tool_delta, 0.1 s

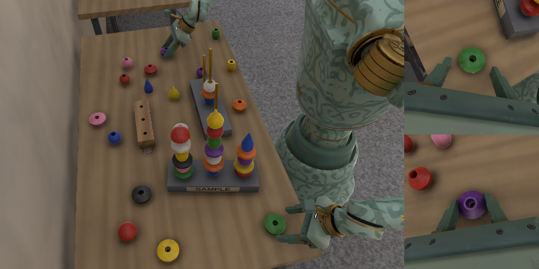R -149 804 1083, -63 77 -14, -21 0 98, 49. L 214 784 332, -58 77 27, 43 1 90, 74. Base. Camera 826, 0 78 62, 100 0 0

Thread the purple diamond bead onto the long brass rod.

R501499499500500500497 B500500500
